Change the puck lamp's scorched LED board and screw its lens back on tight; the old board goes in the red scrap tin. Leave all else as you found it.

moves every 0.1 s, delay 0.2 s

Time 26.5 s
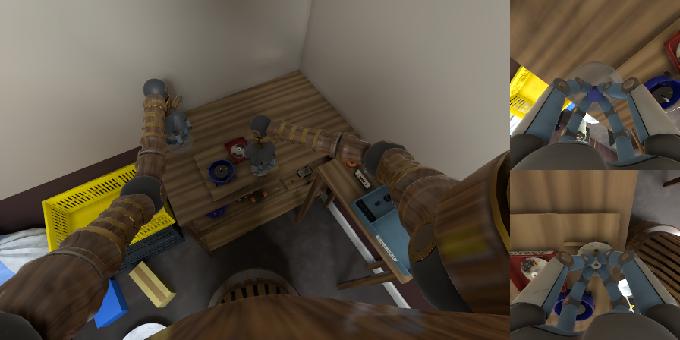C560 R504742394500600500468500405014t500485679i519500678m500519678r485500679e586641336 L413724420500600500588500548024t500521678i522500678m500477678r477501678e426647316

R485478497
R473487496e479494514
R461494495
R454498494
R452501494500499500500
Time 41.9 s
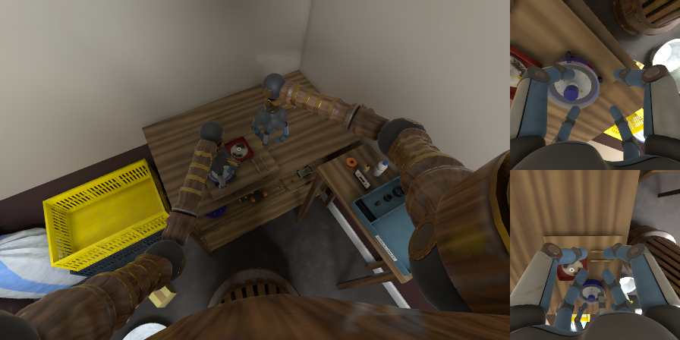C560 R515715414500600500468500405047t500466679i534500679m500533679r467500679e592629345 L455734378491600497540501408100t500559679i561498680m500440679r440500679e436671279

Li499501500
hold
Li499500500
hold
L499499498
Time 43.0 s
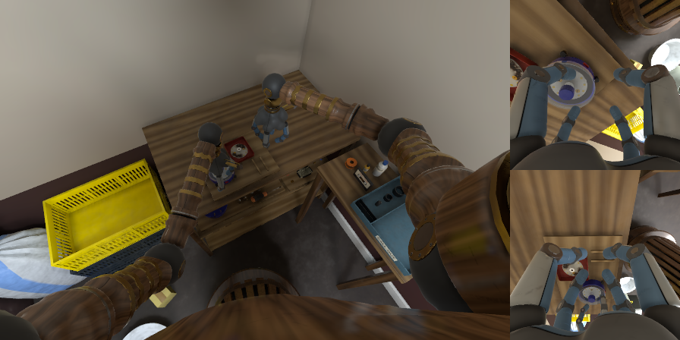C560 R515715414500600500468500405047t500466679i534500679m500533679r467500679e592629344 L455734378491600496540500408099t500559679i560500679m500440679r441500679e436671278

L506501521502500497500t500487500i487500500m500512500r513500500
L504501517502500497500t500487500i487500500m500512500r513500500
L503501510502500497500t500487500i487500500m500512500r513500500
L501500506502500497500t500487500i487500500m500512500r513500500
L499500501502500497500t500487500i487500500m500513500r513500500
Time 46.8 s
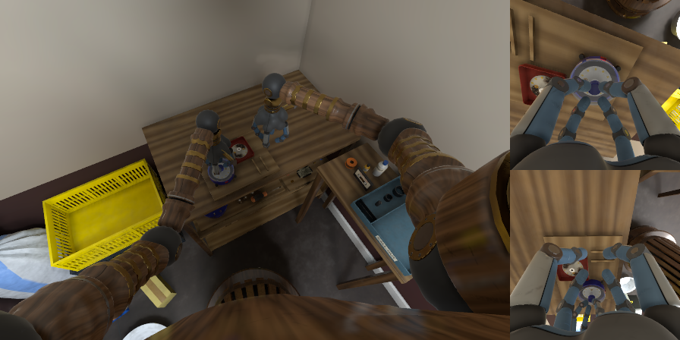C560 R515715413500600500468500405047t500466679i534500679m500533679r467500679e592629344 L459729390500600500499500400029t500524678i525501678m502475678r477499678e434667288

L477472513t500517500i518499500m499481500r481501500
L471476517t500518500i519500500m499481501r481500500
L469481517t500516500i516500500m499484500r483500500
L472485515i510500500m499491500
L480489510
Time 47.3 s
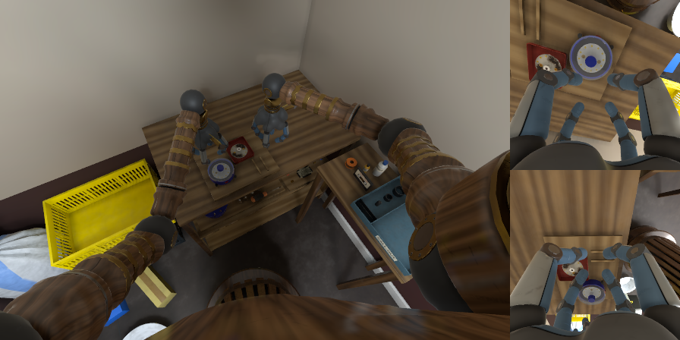C560 R515715414500600500468500405047t500466679i534500679m500533679r467500679e592629344 L449714397500600500499500400076t500548679i548500678m501452679r454500678e431663294

L488493505m500499500
L494497501
hold
L499499499
hold
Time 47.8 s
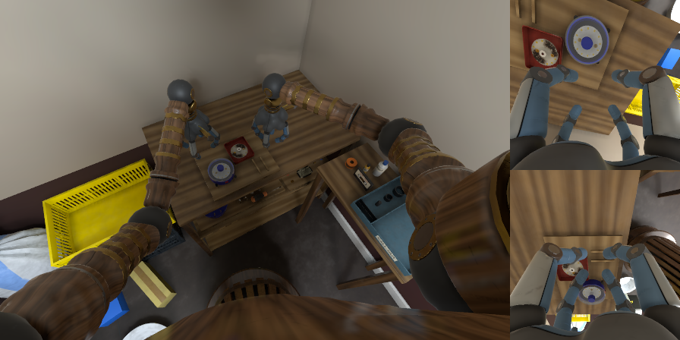C560 R515715413500600500468500405047t500466679i534500679m500533679r467500679e593629344 L441710402500600500499500400090t500555679i555500679m500446679r445500679e428660300

hold
hold
hold
hold
hold
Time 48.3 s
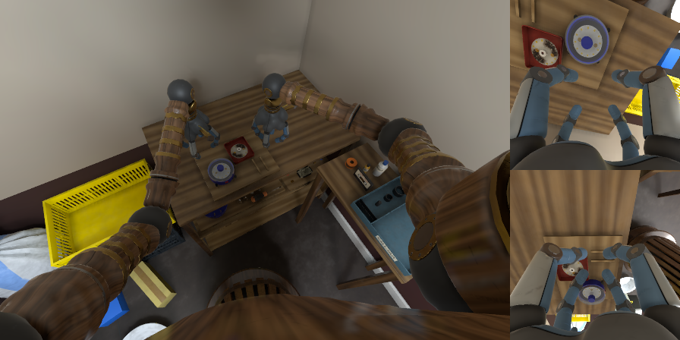C560 R515715413500600500468500405047t500466679i534500679m500533679r467500679e592629344 L441710402500600500499500400090t500555679i555500679m500446679r445500679e428660300

hold
hold
hold
hold
hold
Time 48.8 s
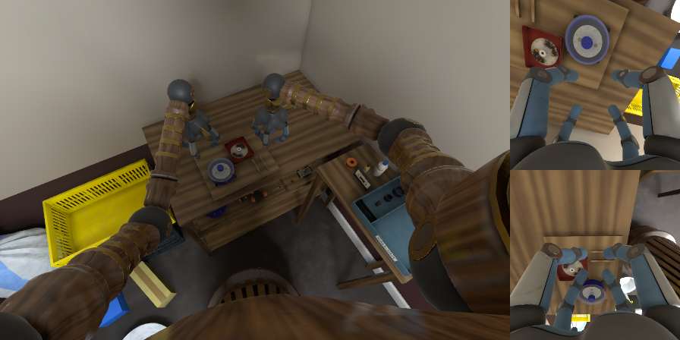C560 R515715413500600500468500405047t500466679i534500679m500533679r467500679e592629344 L441710402500600500499500400090t500555679i555500679m500446679r445500679e428660300

done
